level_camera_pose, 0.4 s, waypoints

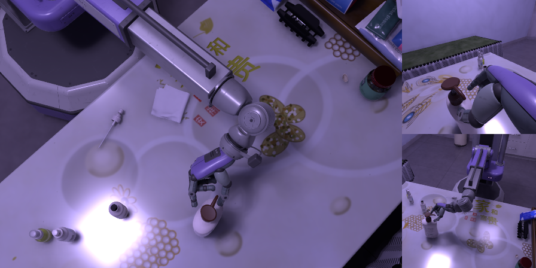R 18 1074 133, 3 69 -72, -100 -1 -5, 23, tips 16 18 121, 16 77 122, 6 35 85, -9 31 76, -17 31 66. Camera 1249, 0 96 26, 100 0 0
R505769283503569428400499495023t500500500i500500500m500500500r500500500l500500500

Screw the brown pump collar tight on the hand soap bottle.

R501768282542569442419500441023m500501501r500501502l500501504
